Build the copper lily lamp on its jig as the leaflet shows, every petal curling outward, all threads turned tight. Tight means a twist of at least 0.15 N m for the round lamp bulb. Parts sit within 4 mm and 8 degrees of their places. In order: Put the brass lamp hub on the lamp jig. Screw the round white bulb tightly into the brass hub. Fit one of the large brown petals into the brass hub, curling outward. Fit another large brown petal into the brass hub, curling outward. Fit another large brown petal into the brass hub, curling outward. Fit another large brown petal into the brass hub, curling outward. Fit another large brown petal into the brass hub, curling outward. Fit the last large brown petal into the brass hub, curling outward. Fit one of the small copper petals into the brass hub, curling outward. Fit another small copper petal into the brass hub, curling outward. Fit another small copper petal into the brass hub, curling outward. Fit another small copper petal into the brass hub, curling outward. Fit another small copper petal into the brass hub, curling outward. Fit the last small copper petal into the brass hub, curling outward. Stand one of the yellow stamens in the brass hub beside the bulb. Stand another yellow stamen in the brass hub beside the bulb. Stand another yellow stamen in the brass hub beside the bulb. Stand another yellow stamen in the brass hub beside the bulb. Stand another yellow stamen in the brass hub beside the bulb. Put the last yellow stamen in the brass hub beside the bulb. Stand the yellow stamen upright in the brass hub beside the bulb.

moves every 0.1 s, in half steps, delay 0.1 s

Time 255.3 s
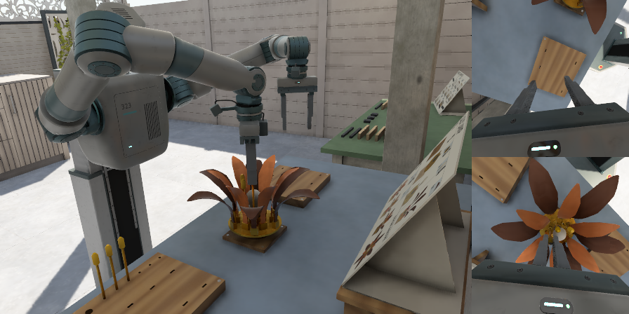C520 R507599467500600501507499600012e438504423 L550585546500600500400500507073e537522631

R497514499
R497514499
R497512499
R497512499
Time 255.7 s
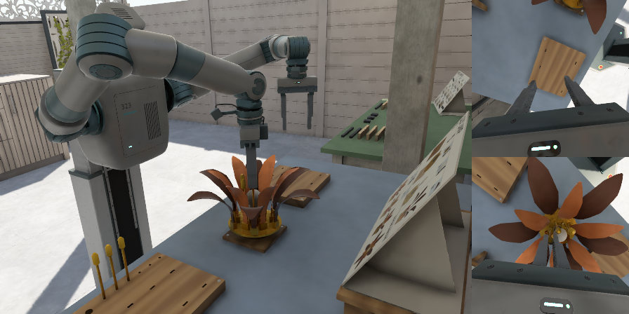C520 R507601467500600501507499600012e438505423 L550585546500600500400500507073e537522631

R496512500
R496512500
R497508499
R497504499
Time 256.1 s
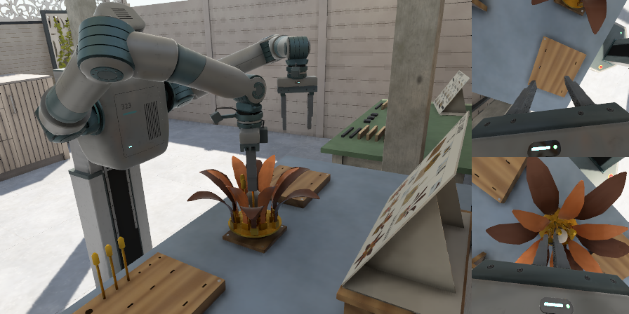C520 R507603467500600501507499600012e439506423 L550585546500600500400500507073e537522631

hold
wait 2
R497500499500500500514
hold
hold
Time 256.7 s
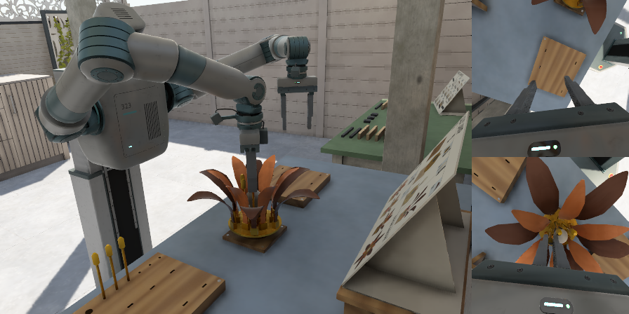C520 R507604467500600501507499600023e439506423 L550585546500600500400500507073e537522631

hold
hold
hold
hold
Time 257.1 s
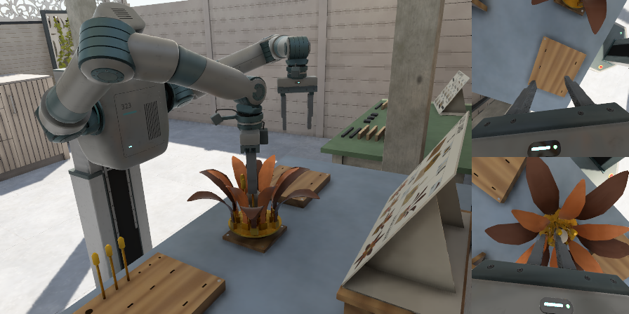C520 R507604467500600501507499600026e439507423 L550585546500600500400500507073e537522631

R497474499
R496448500
R491412496500498500500
R480388491500494500500e462450502
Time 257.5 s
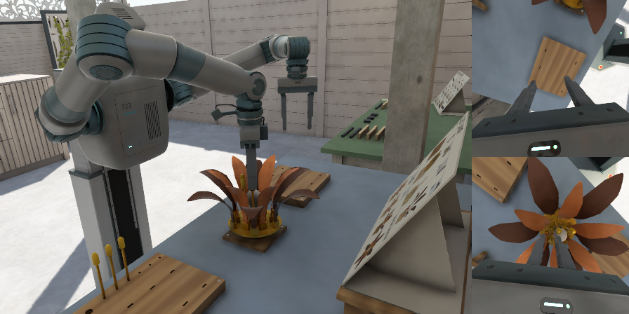C520 R507599467500600501507499600026e438505423 L550586546500600500400500507073e537522631

R455382476500484500500
R426392458500474500500
R397426441500462500500
R380460430500452500500
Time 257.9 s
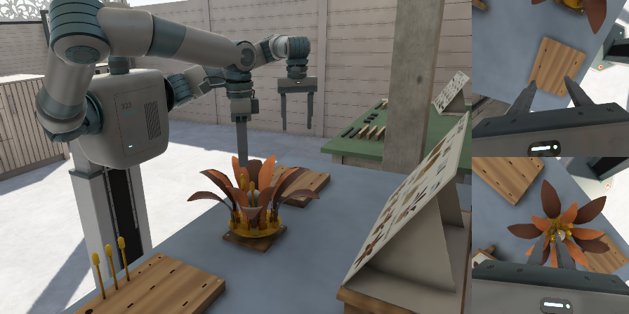C520 R499582463500600500497500600026e429497421 L550586547500600499400500507073e537522631

R371492426498446501500
R370512424498444501500e380532425
R368526425498442501500e378544429
R368534425499442503500e374554431
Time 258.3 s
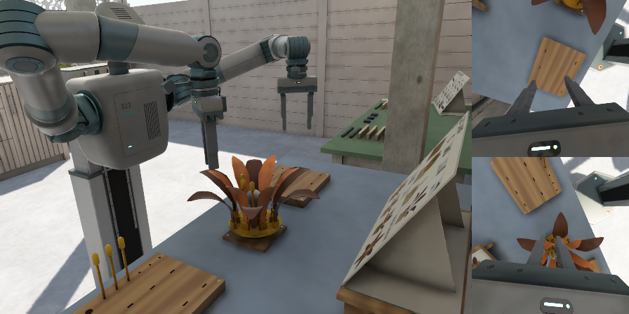C520 R479580451501600500468500595026e409499409 L550585546500600500400500507073e537522631

R368538425499442503500e373562437
R371538426499442503500e370568443
R371540426501444502500e363574452
R371544426498446501500e360580461
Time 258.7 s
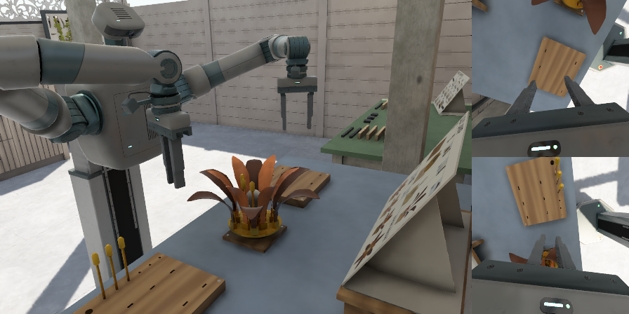C520 R458586438501600500439500579026e387508398 L550585546500600499400500507073e537522631

R372548428498452501500e356586470
R376556430498460501500e360588482
R391568440499472503500
R413582452499484503500
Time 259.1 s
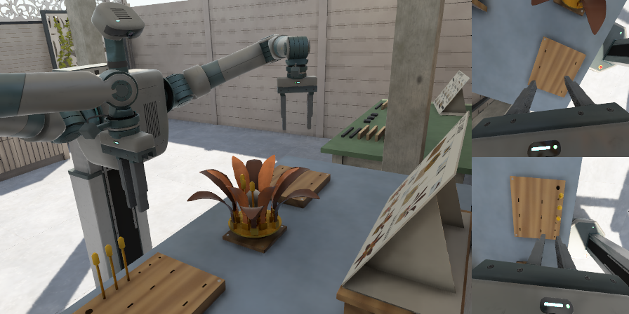C520 R438594426501600500420501560026e363522392 L550585546500600500400500507073e537522631

R445588470499492503500
R473584486
R489570497
R497552502
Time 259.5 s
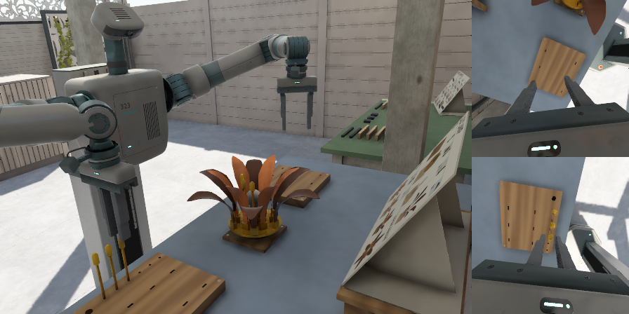C520 R429608421500600500417500556026e350534391 L549585546500600500400500507073e537522630

R497530502
hold
hold
hold
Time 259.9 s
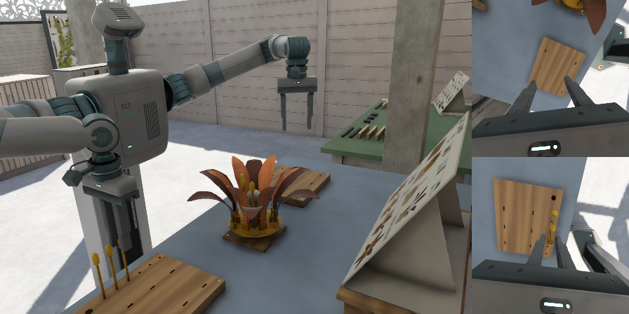C520 R429613421500600500417500556026e350536391 L550585546500600500400500507073e537522630

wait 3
R501498502
R502498503
hold
hold
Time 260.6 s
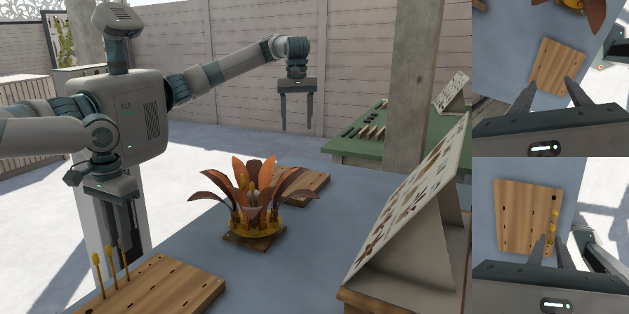C520 R429613422500600500417500556026e351536390 L550585546500600500400500507073e537522630

hold
hold
R498498501500500500474
hold
hold
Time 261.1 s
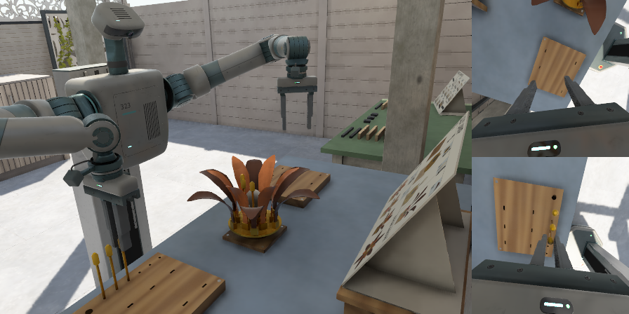C520 R430613422500600500417500556012e351536390 L550585546500600500400500507073e537522630

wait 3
R498474501e499484503
R498444501
R498404501
R502374503
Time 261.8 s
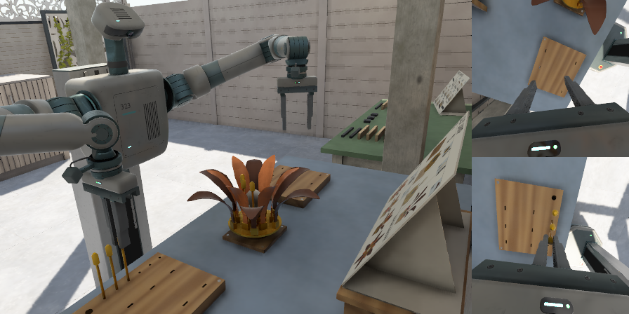C520 R429610421500600500417500556012e350535391 L550585546500600500400500507073e537522630

R517358513e522434510
R539356526500500500500e549414512
R569370545
R595390560
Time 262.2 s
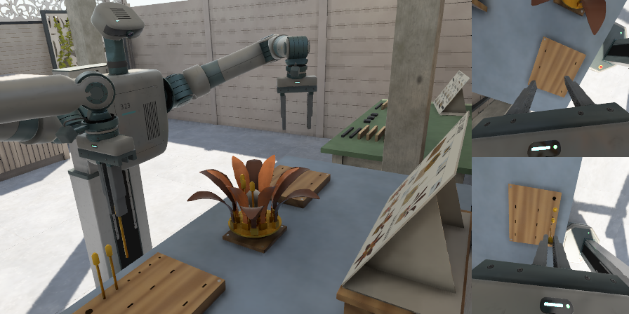C520 R432589423501600500417500556012e352525393 L549585546500600500400500507073e537522630

R616414572
R626430578e647408535
R630440580e651416544
R633442581e648426551
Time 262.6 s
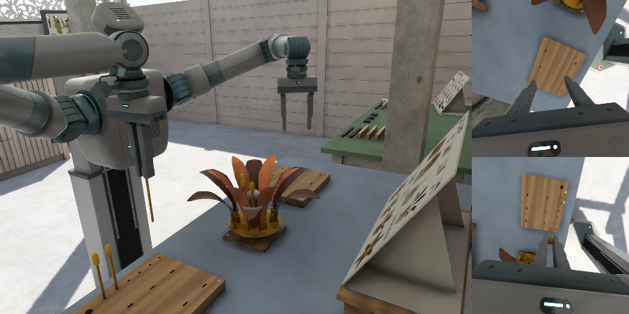C520 R449573433499600500417500556012e373509396 L550586546500600500400500507073e537522630

R633444581e645438558
R633446581e642446564
R633448581e639454572
R633446581e638462578
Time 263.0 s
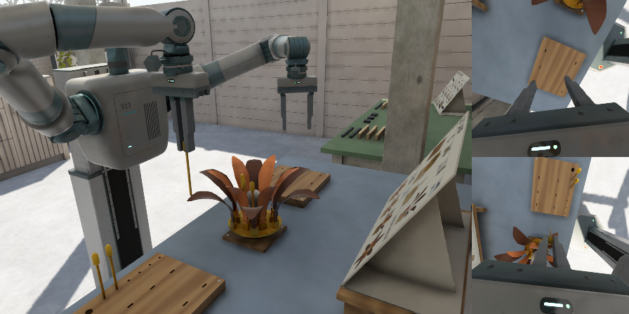C520 R471564446499600500417500556012e397497405 L550585546500600500400500507073e537522630

R633448581e635470584
R632454579e631478589
R632480579e631494589
R627512575e627512582
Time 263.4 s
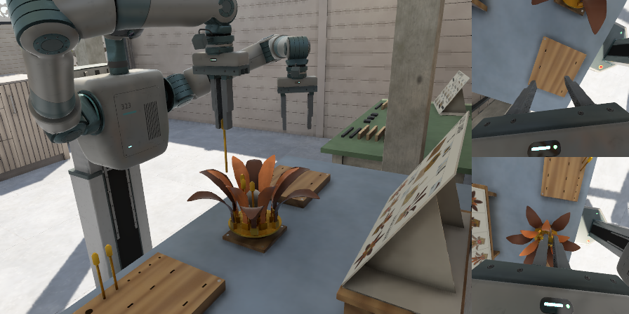C520 R493556459499600500417499556012e419491419 L550585546500600500400500507073e537522630

R602564560e607534557
R571608541e583552529
R537636519e558564500
R514644508502500499500e542568484
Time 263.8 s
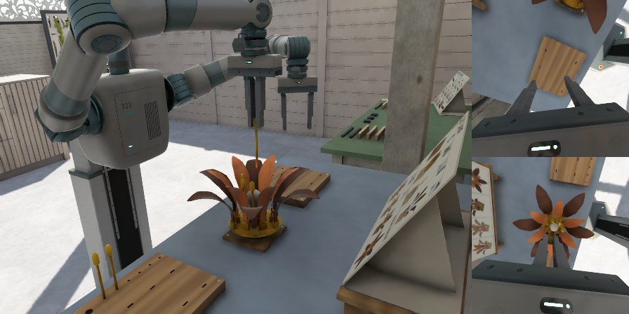C520 R512563470499600500417500556012e437494430 L550586547500600500400500507073e537522630

R502632499e530562480
R497614499
R497586499
R497560499
